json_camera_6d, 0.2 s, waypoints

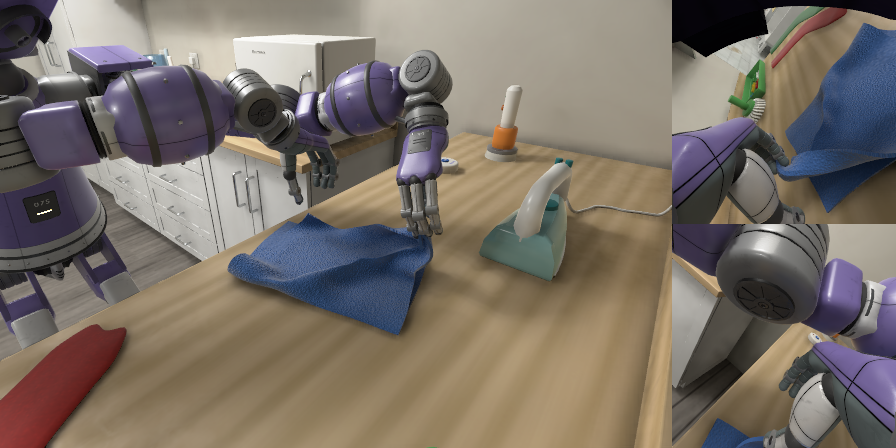R -50 -66 704, 12 83 55, 54 -51 66, 50, tips 15 15 124, 21 80 125, 4 80 125, -13 80 122. L 140 -7 591, 28 89 36, 42 -46 78, 50, tips 15 -14 124, 21 -80 126, 4 -79 125, -13 -80 122. Camera 371, -1 -87 -49
{"right": {"position": [-0.050, -0.066, 0.704], "rotation": [-0.832, -0.220, 0.509, 0.542, -0.515, 0.664], "gripper": 0.050, "thumb": [0.015, 0.015, 0.124], "index": [0.021, 0.080, 0.125], "middle": [0.004, 0.080, 0.125], "ring": [-0.013, 0.080, 0.122]}, "left": {"position": [0.140, -0.007, 0.591], "rotation": [-0.860, 0.065, 0.505, 0.425, -0.456, 0.782], "gripper": 0.050, "thumb": [0.015, -0.014, 0.124], "index": [0.021, -0.080, 0.126], "middle": [0.004, -0.079, 0.125], "ring": [-0.013, -0.080, 0.122]}}

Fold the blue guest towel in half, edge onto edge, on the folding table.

{"right": {"position": [-0.045, -0.065, 0.701], "rotation": [-0.834, -0.218, 0.507, 0.540, -0.512, 0.668], "gripper": 0.050, "thumb": [0.015, 0.015, 0.124], "index": [0.021, 0.080, 0.125], "middle": [0.004, 0.079, 0.125], "ring": [-0.013, 0.080, 0.122]}, "left": {"position": [0.140, -0.007, 0.591], "rotation": [-0.865, 0.052, 0.499, 0.425, -0.452, 0.784], "gripper": 0.049, "thumb": [0.015, -0.015, 0.124], "index": [0.021, -0.082, 0.126], "middle": [0.005, -0.077, 0.125], "ring": [-0.013, -0.080, 0.122]}}
